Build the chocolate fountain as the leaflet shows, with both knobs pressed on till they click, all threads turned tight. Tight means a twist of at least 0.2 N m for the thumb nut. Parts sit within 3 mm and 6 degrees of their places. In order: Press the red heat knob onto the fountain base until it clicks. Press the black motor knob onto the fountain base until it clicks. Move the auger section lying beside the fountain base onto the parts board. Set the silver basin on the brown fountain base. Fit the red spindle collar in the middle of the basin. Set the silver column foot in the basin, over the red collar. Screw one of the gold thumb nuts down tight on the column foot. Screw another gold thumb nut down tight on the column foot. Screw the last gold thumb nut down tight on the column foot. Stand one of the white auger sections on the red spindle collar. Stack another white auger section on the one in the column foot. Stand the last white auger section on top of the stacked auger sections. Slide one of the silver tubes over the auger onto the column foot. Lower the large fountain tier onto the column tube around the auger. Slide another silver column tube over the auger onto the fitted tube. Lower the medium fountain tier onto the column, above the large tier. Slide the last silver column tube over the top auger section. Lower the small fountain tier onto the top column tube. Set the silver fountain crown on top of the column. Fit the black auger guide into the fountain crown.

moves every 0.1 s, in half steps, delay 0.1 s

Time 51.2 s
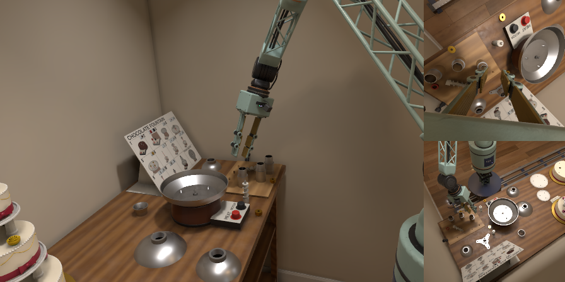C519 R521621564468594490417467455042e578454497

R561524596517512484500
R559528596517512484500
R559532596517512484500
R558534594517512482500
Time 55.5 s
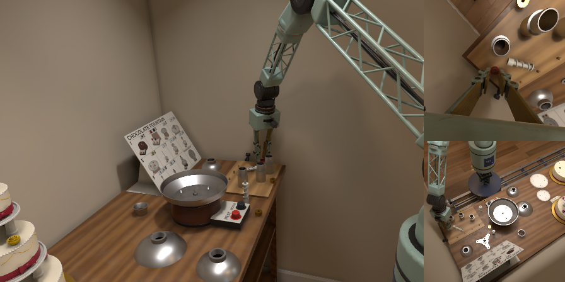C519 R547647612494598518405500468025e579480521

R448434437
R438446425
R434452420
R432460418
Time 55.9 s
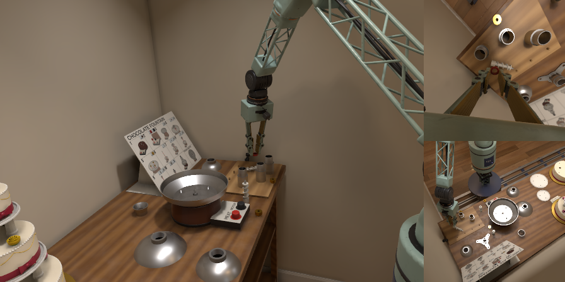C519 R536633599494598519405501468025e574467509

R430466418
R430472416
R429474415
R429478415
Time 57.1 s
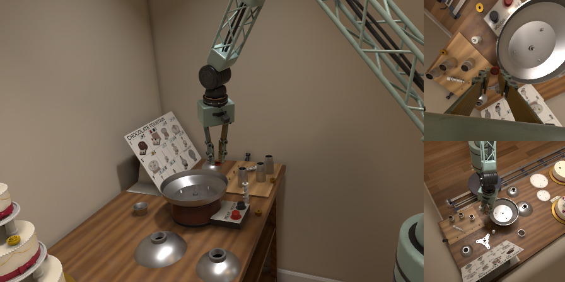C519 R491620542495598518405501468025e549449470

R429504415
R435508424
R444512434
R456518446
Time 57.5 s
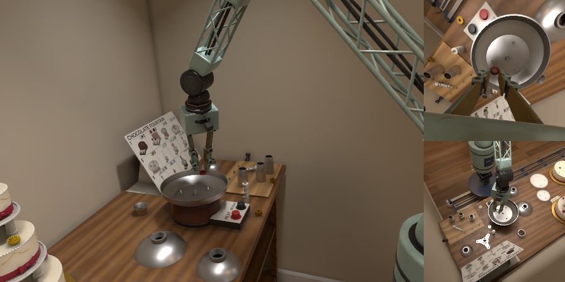C519 R478621528495598518405501468025e542448463

R467524458
R481530475
R489530488
R497524496
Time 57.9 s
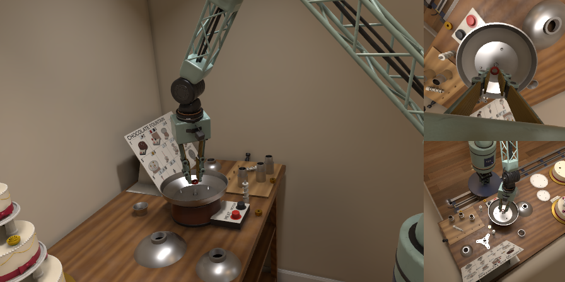C519 R472627520495598518405501468025e535452460

R500518500
R500512500500500502500
R500508500
hold
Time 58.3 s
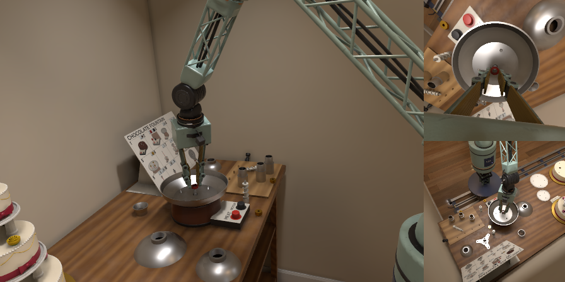C519 R472630520494598517405500468025e534453461

hold
hold
hold
R498504500
R498508500
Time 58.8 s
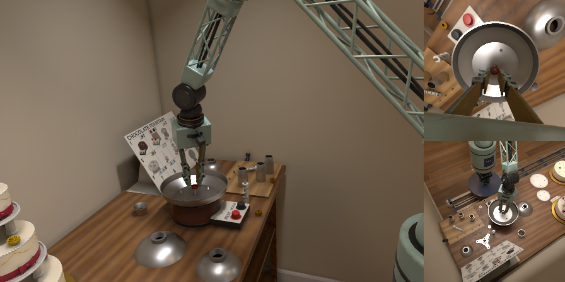C519 R472630520494598517405500468025e534453461

R498510500
R500508500
R500508500
R500510500
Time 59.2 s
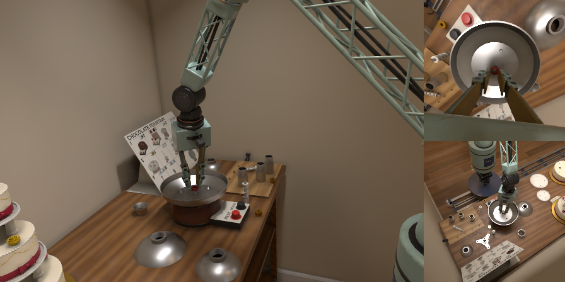C519 R472632520494598517405500468025e533454462

R500510500
R500510500
R500510500
R500510500
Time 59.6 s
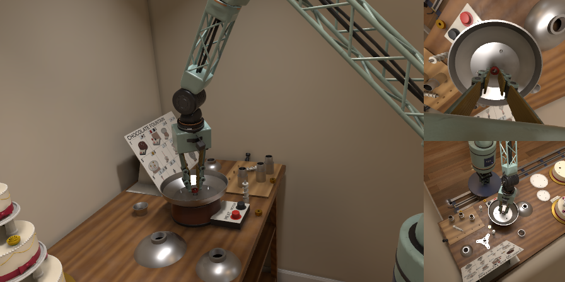C519 R472634520494598517405500468025e532455463

R500510500
R500510500
R500512500
R500510500
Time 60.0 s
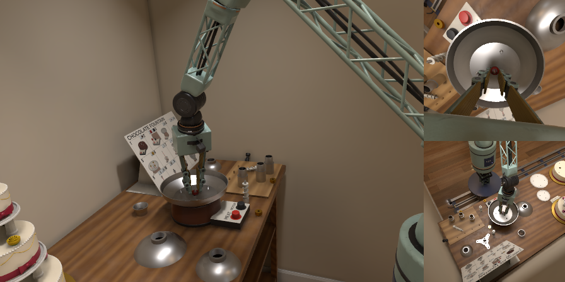C519 R472636520494598518405500468025e531456464

R500506500
R500502500
hold
hold
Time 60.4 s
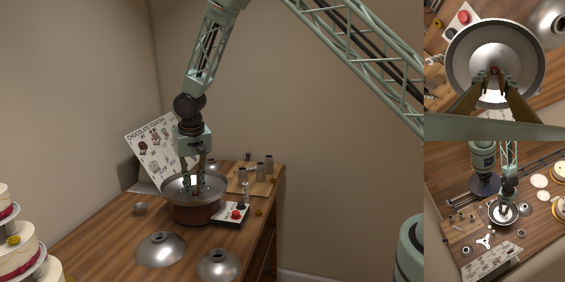C519 R472637520494598517405500468025e531457464

R500500500500500500512
hold
hold
hold
hold
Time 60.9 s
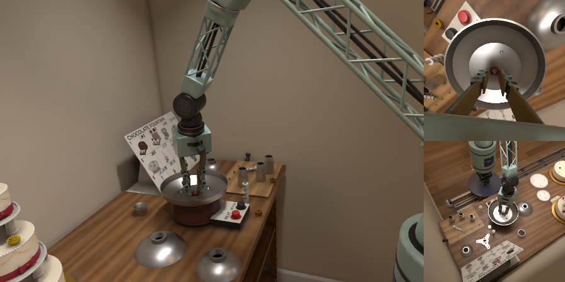C519 R472637520494598517405500468036e531457464

hold
R500498500
R502484498
R502468498
R502454510498500500500
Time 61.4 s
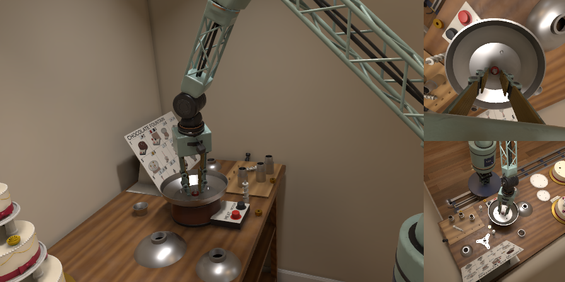C519 R472635520494598518405500468037e532455463

R500450531496500499500
R500450559493500497500
R497454582493500497514
R496466601493500497500
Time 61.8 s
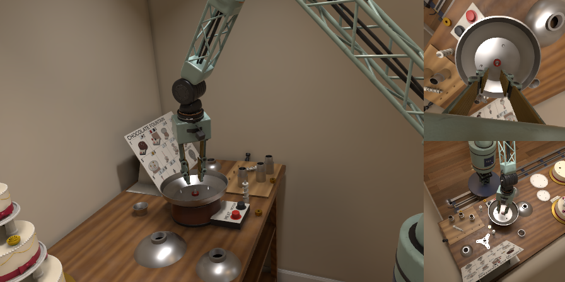C519 R472624528495599515405500468037e537454466

R496476607493500497500
R494486611493500497500
R494494611494500499500
R494502611496500499500
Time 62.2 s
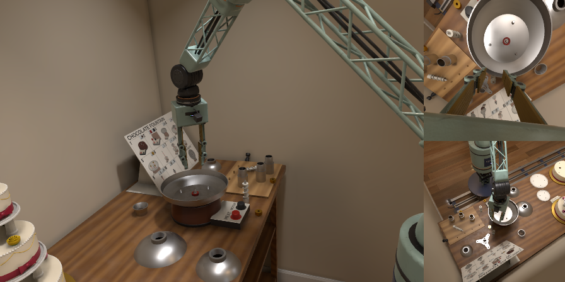C519 R471619547497600509405500468051e538460476

R494510611496500499500
R494522609496500499500
R497534603498500498500
R497546586498500500500
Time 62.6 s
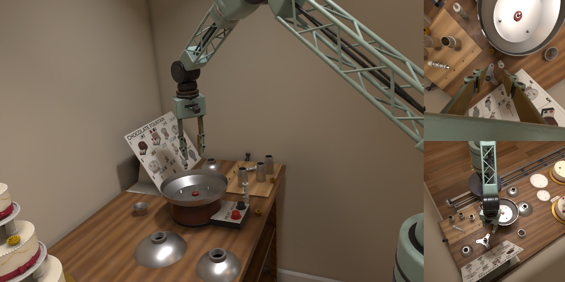C519 R470621570499600503405500468051e537474492

R495556566500500500500
R497556544500500500500
R497554525
R500544512
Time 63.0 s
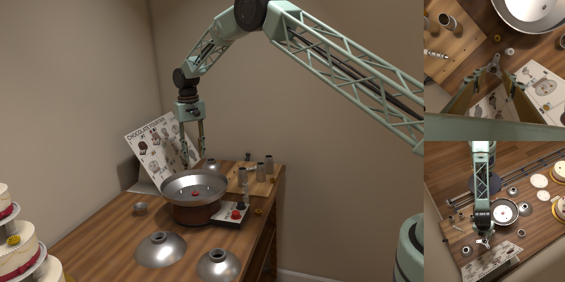C519 R469631584500600499405500468051e534490504

R501536504
R500526500
R500518500
R500508500
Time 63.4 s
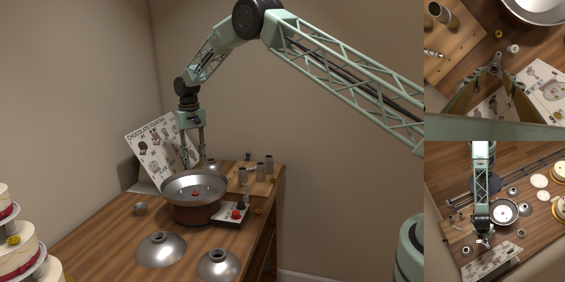C519 R469639586500600500405500468051e533495506

R500506500
R500504500
hold
hold
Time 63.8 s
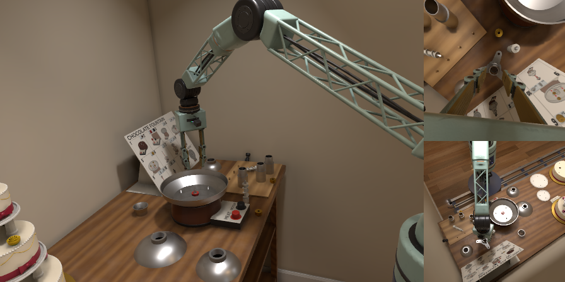C519 R469640586500600500405500468051e533495506

hold
R500514500
R500528500500502500500
R500540500
R502538500
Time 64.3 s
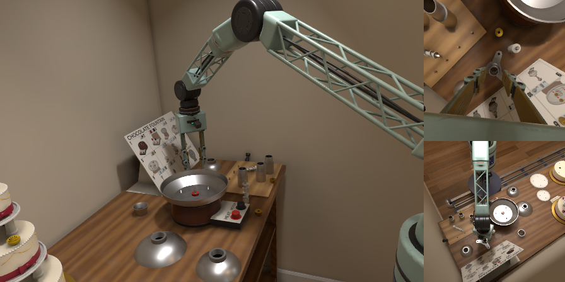C519 R469644586500600500405500468051e532498507

R502532500
R500524500
hold
R500504500
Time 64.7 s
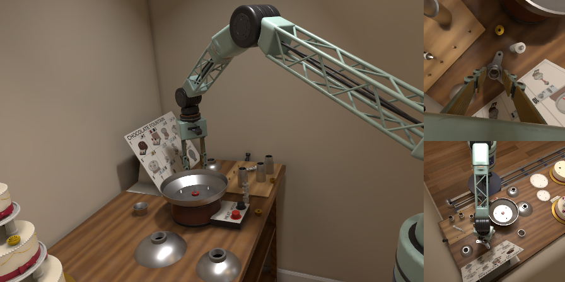C519 R469650586500600500405500468051e531501508

R500500500500500500472
hold
hold
hold
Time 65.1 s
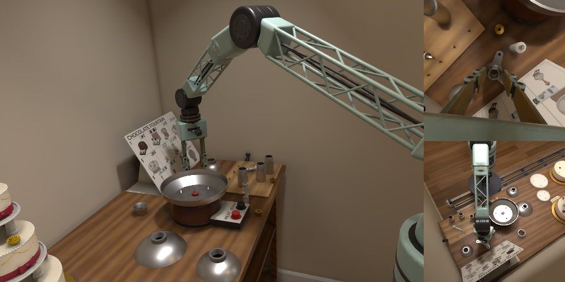C519 R469650586500600500405500468048e531501508

hold
hold
hold
hold
R500482500
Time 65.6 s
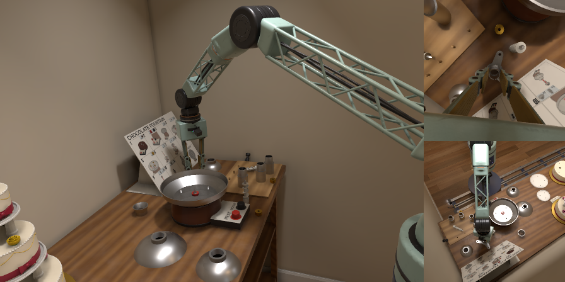C519 R469650586500600500405500468035e531501508

R500460500
R500430500
R500410500
R502394491
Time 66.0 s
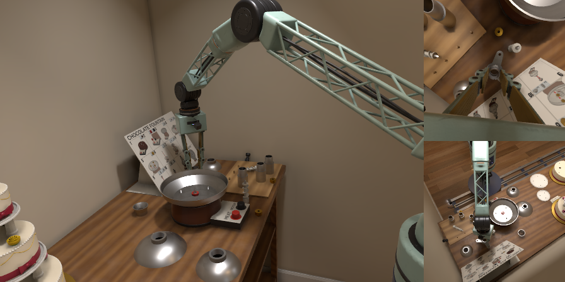C519 R469640586500600501405500468035e532496507

R503388483
R501392465
R501402447
R503416424
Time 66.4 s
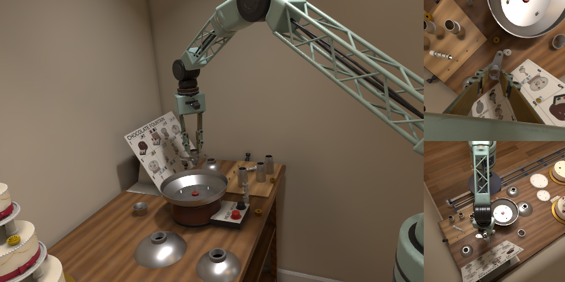C519 R469616579499600501405500468035e538478497

R503430407
R503450395
R504468389
R505486385
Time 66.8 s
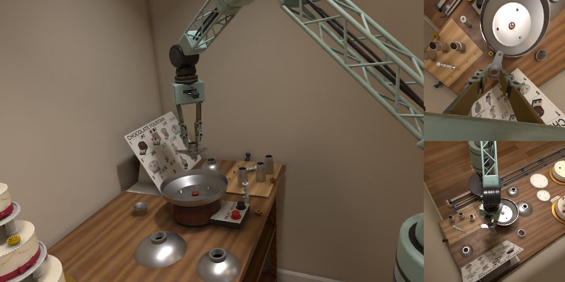C519 R470605559499600502405500468035e541461482

R507498384
R505512385
R504524389
R504532401
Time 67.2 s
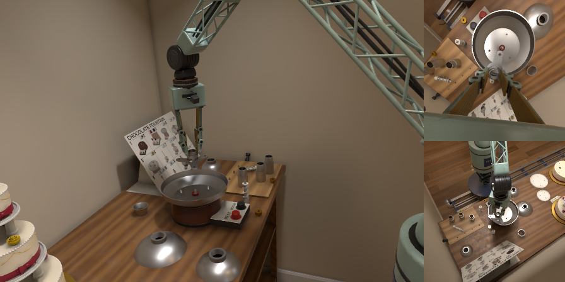C519 R472606535499600502405500469035e542452469

R503538414
R503542434
R502542453
R503540475
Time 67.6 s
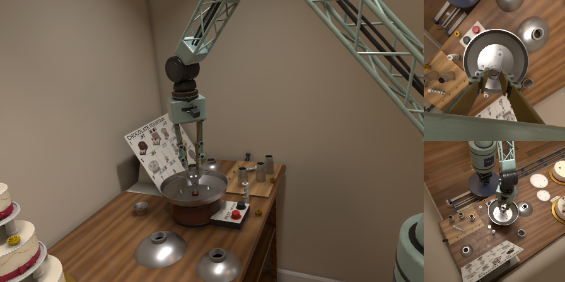C519 R472615520500600501405500468035e539451463

R500534490
R499526496
R500518498
R500510500
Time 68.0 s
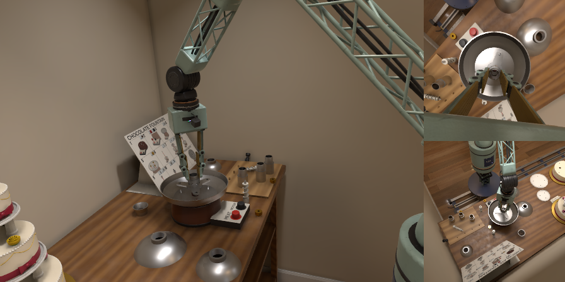C519 R472621519500600500405500468035e537453465

R500506500
hold
hold
hold
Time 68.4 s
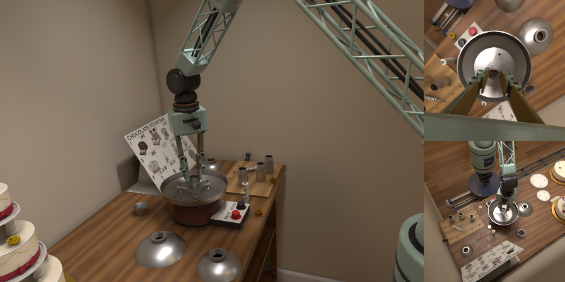C519 R472622519500600500405500468035e536454466

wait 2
R500500500
R500504500
R500506500
R500508500
R500506500
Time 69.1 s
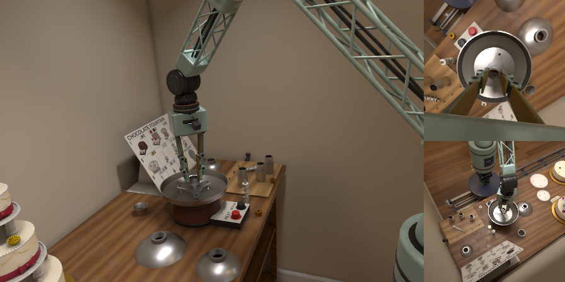C519 R472623519500600500405500468035e536454466

R500508500
R500508500
R500510500
R500508500
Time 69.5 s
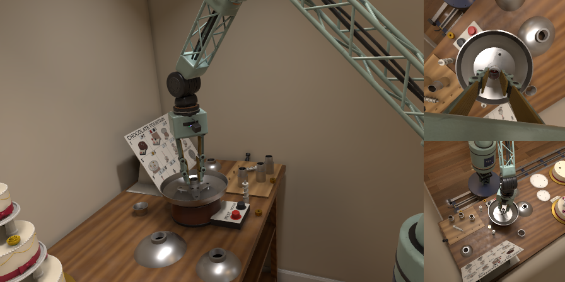C519 R472625519500600500405500468035e535455467

R500508500
R500510500
R500510500
R500510500
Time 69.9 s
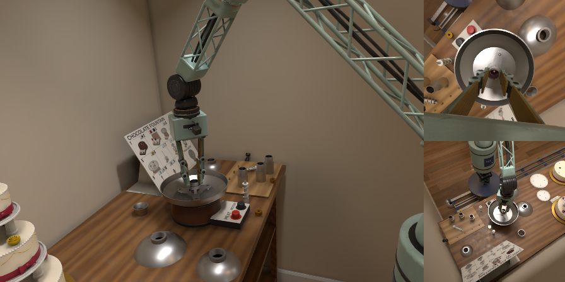C519 R472627519500600500405500468035e534456467

R500508500
R500506500
hold
hold
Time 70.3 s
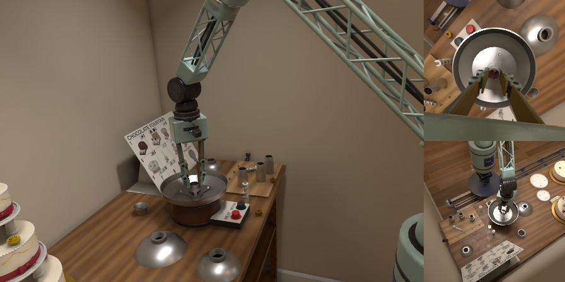C519 R472629519500600500405500468035e534457468

R500498500
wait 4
R500500500500500500511
hold
hold
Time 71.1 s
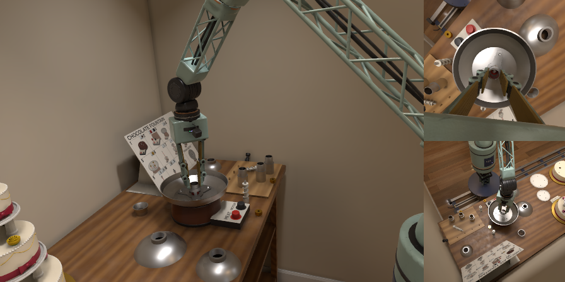C519 R472629519500600500405500468038e534457468

hold
R500496500
R500482500
R502464500500498500500
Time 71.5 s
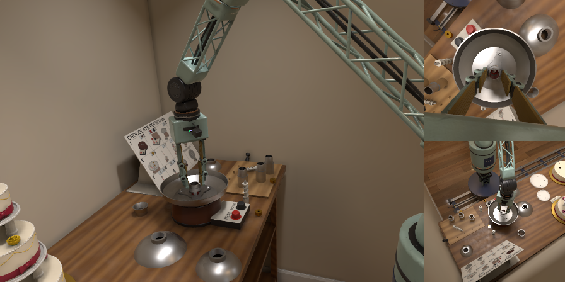C519 R472628519500600500405500468046e534456467

R506454499500494500500
R512454498500490500500
R518458496500486500500
R529462494500480500500
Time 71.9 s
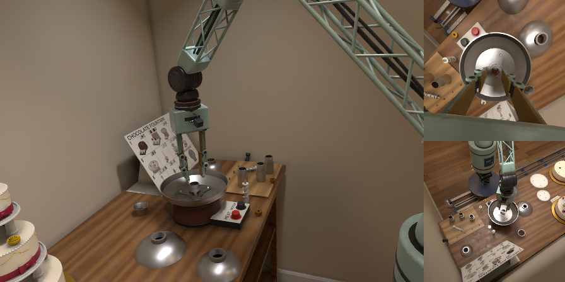C519 R474619519499600501407500464046e538452465

R551464491500474498500
R573470489498468498496
R587484488498464498500
R593500485500462498500
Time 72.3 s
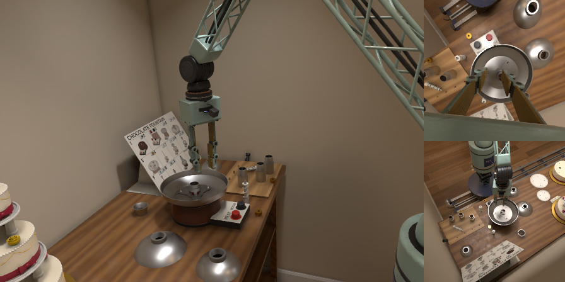C519 R488612516499600500418499442043e550443461

R593514485500462498500
R591522485500462498500
R587534486499462496500
R583542487499462496500
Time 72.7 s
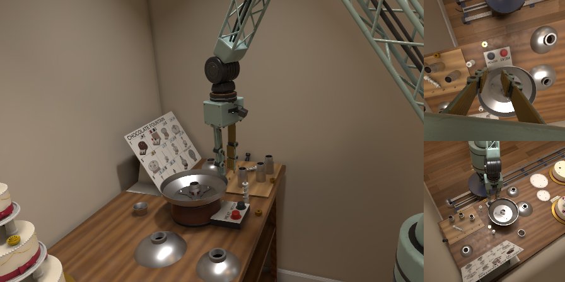C519 R505616514498600501435499424042e557439460

R579550488499462496500
R575556489499462496500
R563560489500466498500
R551560491500470498500
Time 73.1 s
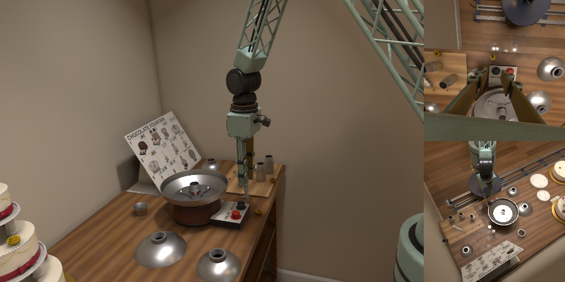C519 R521627511499600500459499409042e561439465

R535554493502474498500
R524546495502478498500
R516542497500484498500
R510540500500488498500
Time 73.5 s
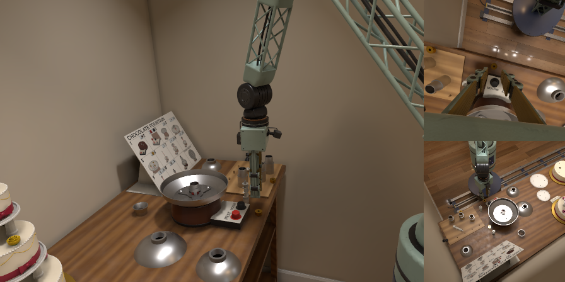C519 R528638510499600500476500403042e559444472

R504536499
R502532500
R502524500
R500518500
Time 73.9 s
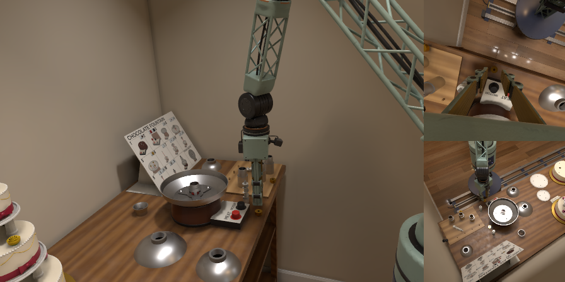C519 R529645510500600500480500402042e556449477

R500510500
R500504500
R500502500
hold
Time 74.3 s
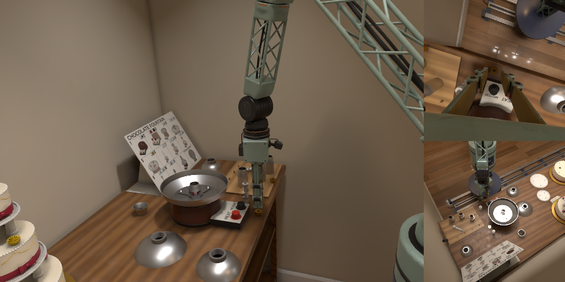C519 R529647510500600500480500402042e554451479

hold
R500502500500498500500
R500514500
R500528500
R500536500
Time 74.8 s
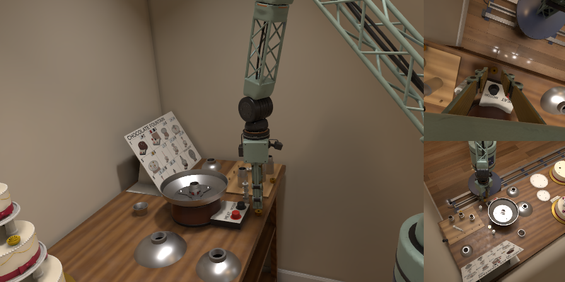C519 R529649510500600500480500402042e553453481

R500538500
R500530500
R500522500
R502510500
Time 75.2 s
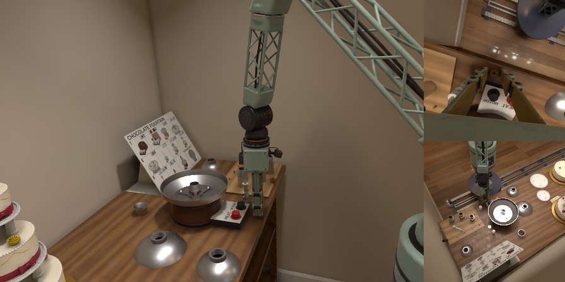C519 R529656510500600500480500402042e550458484

hold
R500500500
R500500500500500500472
hold
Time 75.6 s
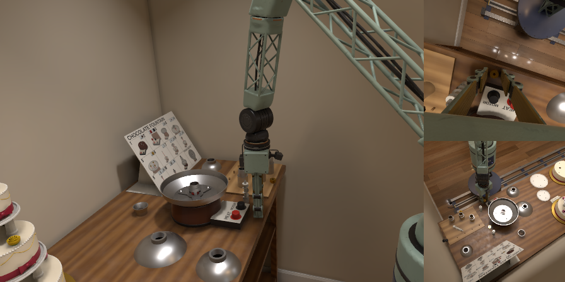C519 R529657510500600500480500402042e549459485

R500500500
hold
hold
hold
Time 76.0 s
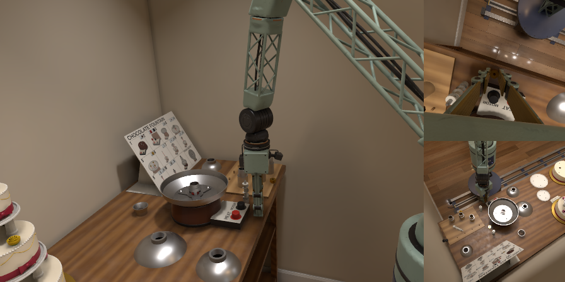C519 R529657510500600500480500402026e549459485

hold
hold
R500482500
R500464500
R496446501500494500500
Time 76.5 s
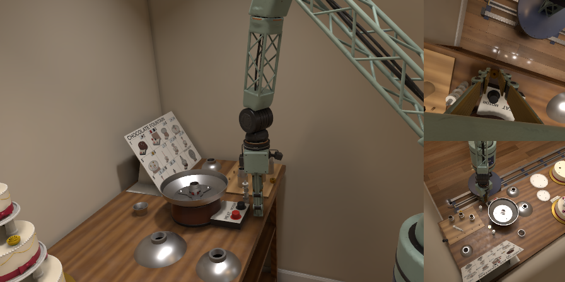C519 R529656510500600500480500402025e550458485

R491440504500488500500
R481432508500480498500
R472426512500472500500
R455422518500466500500
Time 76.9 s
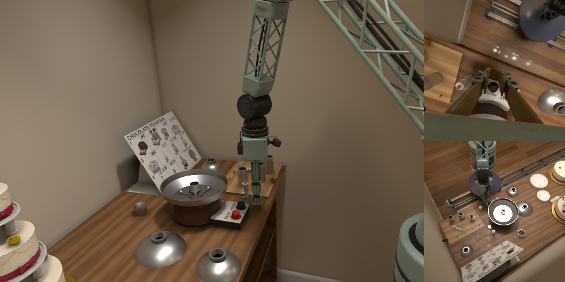C519 R527643511500600500489500401025e555449477

R441418522500464500500
R430422529500462500500
R423430532500462500500
R415442536498462502500
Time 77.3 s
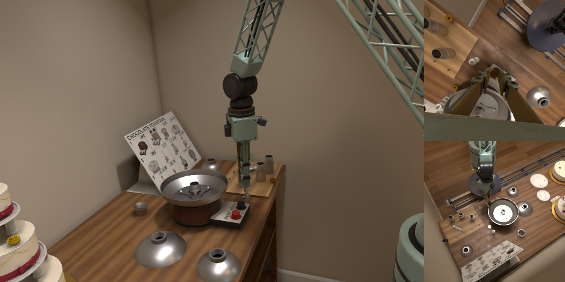C519 R516627515500600500515500401025e558442467

R410454537500462502500
R408470539500462502500
R408488537500464502500
R421514533501468504500
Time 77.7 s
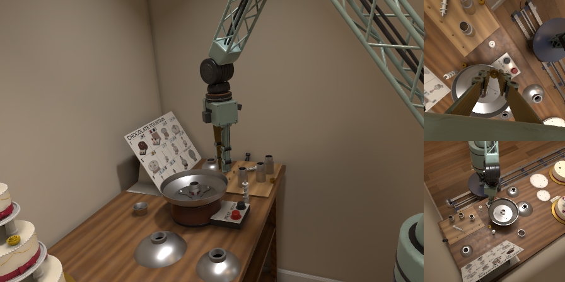C519 R498616522501600500541499409025e553444466

R440534525501472504500
R460546516503478505500
R477548509503486504500
R491542504503492504500
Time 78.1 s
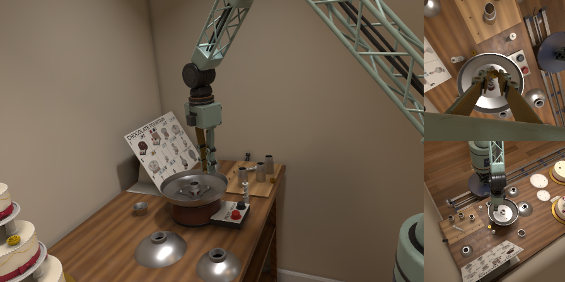C519 R485622528501600499560499420025e542453472

R498538500
R500528500500498502500
R500520500
R500512500
